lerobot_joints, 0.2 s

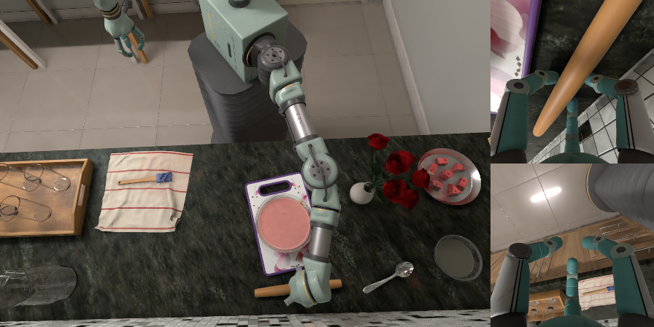R joints 107 52 -82 126 -113 126 113, 370 -226 1110, 0 0 -100, -17 99 0, 34, tips 0 -25 147, 21 12 146, -22 13 147. L joints 88 78 -101 36 -108 90 52, 345 802 928, 6 10 -99, -51 86 6, 42, tips 0 27 147, 26 -15 147, -26 -15 146. Torso joints 384. Base. Camera 422 667 1899, -17 -32 -93, -83 56 -4
{"right_j1.pos": 106.7, "right_j2.pos": 51.8, "right_j3.pos": -81.5, "right_j4.pos": 126.2, "right_j5.pos": -113.3, "right_j6.pos": 125.8, "right_j7.pos": 113.0, "right_grip.pos": 24, "right_thumb_x.pos": 0.0, "right_thumb_y.pos": -24.5, "right_thumb_z.pos": 146.6, "right_index_x.pos": 21.4, "right_index_y.pos": 12.3, "right_index_z.pos": 146.5, "right_middle_x.pos": -21.6, "right_middle_y.pos": 12.7, "right_middle_z.pos": 146.8, "left_j1.pos": 88.1, "left_j2.pos": 78.1, "left_j3.pos": -101.2, "left_j4.pos": 36.3, "left_j5.pos": -108.1, "left_j6.pos": 89.7, "left_j7.pos": 52.3, "left_grip.pos": 30, "left_thumb_x.pos": 0.0, "left_thumb_y.pos": 27.1, "left_thumb_z.pos": 146.8, "left_index_x.pos": 26.3, "left_index_y.pos": -15.2, "left_index_z.pos": 146.6, "left_middle_x.pos": -26.2, "left_middle_y.pos": -14.7, "left_middle_z.pos": 146.4, "t1.pos": 384.0, "forward.pos": 0.0, "left.pos": 0.0, "turn_left.pos": 0.0}

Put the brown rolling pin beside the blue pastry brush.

{"right_j1.pos": 106.7, "right_j2.pos": 51.8, "right_j3.pos": -81.5, "right_j4.pos": 126.3, "right_j5.pos": -113.3, "right_j6.pos": 125.8, "right_j7.pos": 113.0, "right_grip.pos": 23, "right_thumb_x.pos": 0.0, "right_thumb_y.pos": -25.0, "right_thumb_z.pos": 146.6, "right_index_x.pos": 21.4, "right_index_y.pos": 12.1, "right_index_z.pos": 146.5, "right_middle_x.pos": -21.4, "right_middle_y.pos": 12.2, "right_middle_z.pos": 146.8, "left_j1.pos": 88.1, "left_j2.pos": 78.3, "left_j3.pos": -101.2, "left_j4.pos": 36.6, "left_j5.pos": -108.1, "left_j6.pos": 89.5, "left_j7.pos": 52.6, "left_grip.pos": 25, "left_thumb_x.pos": 0.0, "left_thumb_y.pos": 22.1, "left_thumb_z.pos": 146.8, "left_index_x.pos": 25.3, "left_index_y.pos": -15.2, "left_index_z.pos": 146.7, "left_middle_x.pos": -22.2, "left_middle_y.pos": -12.7, "left_middle_z.pos": 146.4, "t1.pos": 384.0, "forward.pos": 0.0, "left.pos": 0.0, "turn_left.pos": 0.0}
